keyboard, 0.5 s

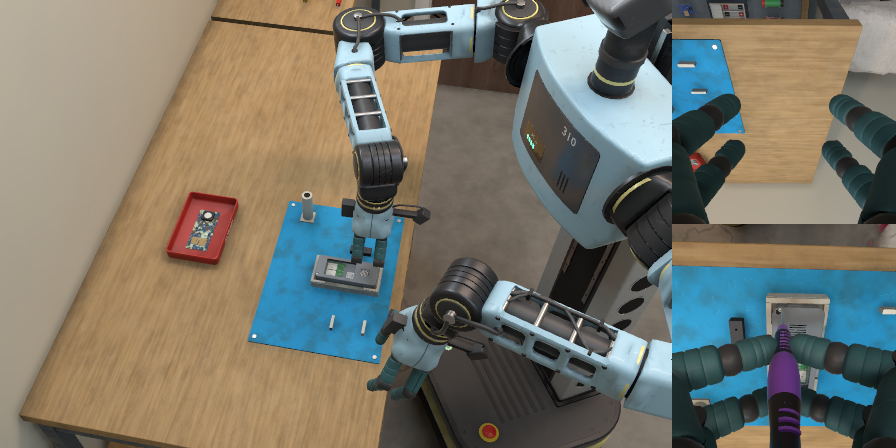R 61 1056 770, -2 100 -1, -15 -1 -99, 3, tips 18 -10 107, 19 9 108, -19 5 109, -19 -5 109. L 78 957 497, -34 94 7, -19 0 -98, 58, tips 19 37 131, 19 -36 131, -19 -37 131, -19 36 131. Base. Camera 1135, 0 79 62, 100 0 0

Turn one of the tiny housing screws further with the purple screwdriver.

R> a2 w1 x3
